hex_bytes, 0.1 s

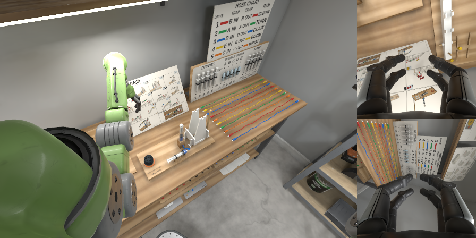R 539 273 386, -26 34 90, -22 -93 29, 13, tips 19 -15 147, 18 15 146, -18 15 146, -18 -15 147. L -248 578 572, 0 100 0, -96 0 -28, 48, tips 19 32 146, 18 -32 146, -18 -32 146, -18 31 146. Base. Head 29 49. Camera 774, 0 75 66, 100 0 0

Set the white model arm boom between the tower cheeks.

80B80980A800800800E498008008008008008008008008008008008007F78098078008008009DE80080080080080080080080080080080080080179F852800800
